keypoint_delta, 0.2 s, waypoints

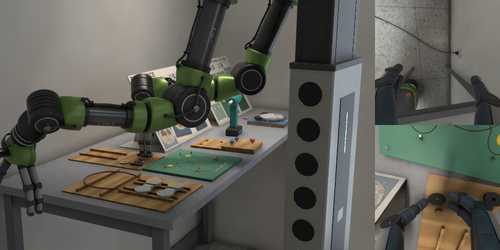R -134 471 1652, 0 100 0, -14 0 -99, 37, tips 0 -28 145, 12 27 146, -12 26 147. L -405 429 1102, -17 99 -3, -81 -12 57, 126, tips 0 75 145, 12 -74 147, -12 -74 147. Base. Camera 495, 0 23 97, 100 0 0

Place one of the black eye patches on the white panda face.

R500500500498500488502500512t500506500i500494500m500492500 L500500500500500500500500500 B500500500
